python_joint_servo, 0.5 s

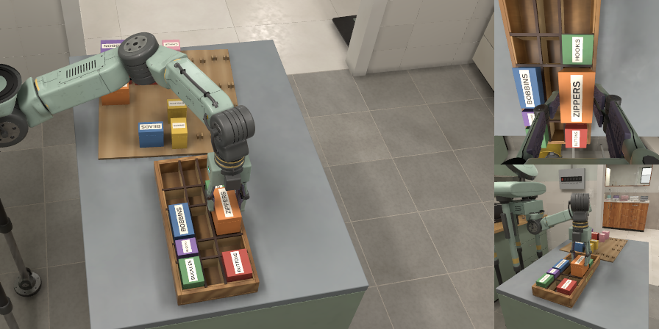R joints -8 109 81 78 -107 -102 17, 702 -309 991, 0 -1 -100, 100 0 0, 53. Torso joints 607. Base. Camera 462 -1129 2136, 21 61 -76, 97 -23 8
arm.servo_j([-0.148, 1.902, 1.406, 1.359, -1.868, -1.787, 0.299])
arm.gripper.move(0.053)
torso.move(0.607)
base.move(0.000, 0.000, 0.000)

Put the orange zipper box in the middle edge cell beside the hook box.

arm.servo_j([-0.164, 1.857, 1.426, 1.410, -1.835, -1.748, 0.286])
arm.gripper.move(0.045)
